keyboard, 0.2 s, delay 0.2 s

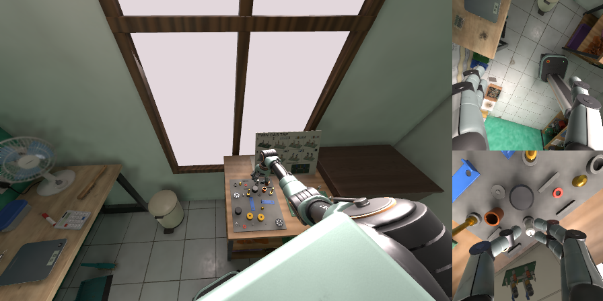R 203 806 518, -5 100 3, -81 -6 59, 20, tips 0 -19 146, 12 18 146, -12 18 146. L -553 339 26, 0 100 2, 90 -1 43, 126, tips 0 75 145, 12 -74 147, -12 -74 147. Base. Head -26 46. Camera 861, 0 72 69, 100 0 0

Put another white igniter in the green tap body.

R> x1 thumb 0 2 0 index 0 -2 0 middle 0 -2 0
